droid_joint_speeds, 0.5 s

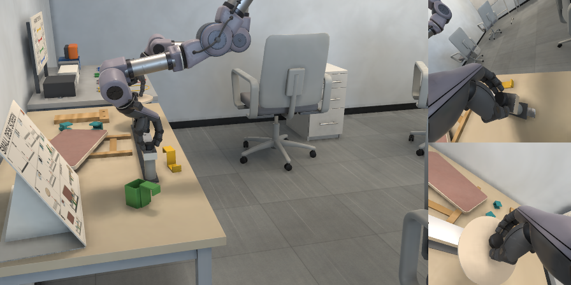R joints 0 -3 92 -8 -55 9, 484 -263 895, 0 1 -100, 99 -13 0, 37, tips 15 21 125, 23 74 126, 5 72 125, -12 42 58, -28 39 52. L joints 30 6 50 28 -109 -138, 440 280 867, -1 2 -100, 73 69 1, 36, tips 15 -21 124, 23 -71 125, 5 -73 125, -12 -42 57, -28 -40 52. Torso joints 628. Base. Camera 452 1587 1336, -15 -93 -34, -99 16 -1

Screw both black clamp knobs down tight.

[0.34, 0.45, -0.24, 1.56, -0.67, -2.09, 0.56, 0.000, 0.003, 0.000, 0.000, 0.000, 0.000, 0.000, 0.000, 0.000, 0.000, -0.002, 0.009, 0.001, -0.002, 0.010, -0.76, 0.27, 1.08, 0.61, 1.03, 2.12, 0.56, 0.000, 0.000, 0.000, 0.000, 0.000, 0.000, 0.000, 0.000, 0.000, 0.000, 0.002, 0.010, 0.001, 0.003, 0.010, 0.000, 0.000, 0.000, 0.000]
